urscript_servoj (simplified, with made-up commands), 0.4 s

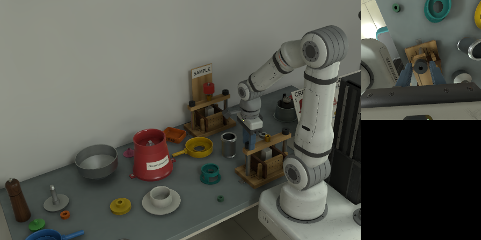R joints 85 -7 143 0 44 -77, 86 -273 169, 0 0 -100, -13 -99 0, 37. Torso joints 420. Base. Camera 839 789 1065, -35 -78 -52, -89 45 -6
servoj([1.4784, -0.1196, 2.4910, 0.0028, 0.7701, -1.3453])
rq_move(168)
set_torso([0.420])
set_base([0.000, 0.000, 0.0000])

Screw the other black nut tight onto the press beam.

servoj([1.4773, -0.1190, 2.4897, 0.0016, 0.7730, -2.2734])
rq_move(182)
